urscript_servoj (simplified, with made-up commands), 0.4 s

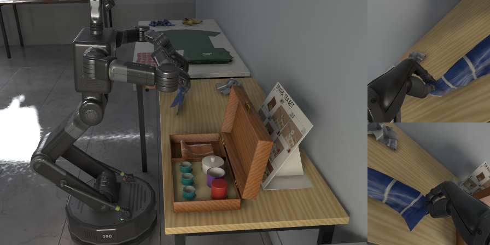R joints 89 23 -89 122 49 -98 98, 421 -20 133, 0 0 -100, 100 -4 0, 0, tips 19 50 120, 24 59 127, 5 50 124, -10 43 56, -22 42 51. L joints 80 60 -77 132 50 -81 70, 430 199 135, 0 0 -100, -100 5 0, 0, tips 14 -34 125, 24 -47 125, 6 -49 125, -10 -43 56, -22 -42 51. Torso joints 250. Base. Camera 316 -1826 870, 5 89 -45, 100 -7 -1
right: servoj([1.5578, 0.4063, -1.5470, 2.1317, 0.8485, -1.7141, 1.7058])
right: rq_move(255)
right: set_thumb([0.019, 0.050, 0.120])
right: set_index([0.024, 0.059, 0.127])
right: set_middle([0.005, 0.050, 0.124])
right: set_ring([-0.010, 0.043, 0.056])
right: set_little([-0.022, 0.042, 0.051])
left: servoj([1.3882, 1.0447, -1.3392, 2.3060, 0.8740, -1.4213, 1.2157])
left: rq_move(255)
left: set_thumb([0.014, -0.034, 0.125])
left: set_index([0.024, -0.047, 0.125])
left: set_middle([0.006, -0.049, 0.125])
left: set_ring([-0.010, -0.043, 0.056])
left: set_little([-0.022, -0.042, 0.051])
set_torso([0.250])
set_base([0.000, 0.000, 0.0000])

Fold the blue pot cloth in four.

right: servoj([1.5650, 0.5088, -1.5572, 2.2151, 0.8523, -1.6955, 1.6972])
right: set_thumb([0.020, 0.075, 0.104])
right: set_index([0.019, 0.033, 0.115])
right: set_middle([0.004, 0.035, 0.114])
right: set_ring([-0.011, 0.043, 0.056])
right: set_little([-0.021, 0.041, 0.051])
left: servoj([1.3876, 0.9424, -1.3472, 2.3261, 0.8429, -1.5061, 1.2990])
left: set_thumb([0.021, -0.078, 0.101])
left: set_index([0.016, -0.028, 0.114])
left: set_middle([0.004, -0.028, 0.112])
left: set_little([-0.021, -0.041, 0.052])
set_base([0.000, 0.000, -0.0001])
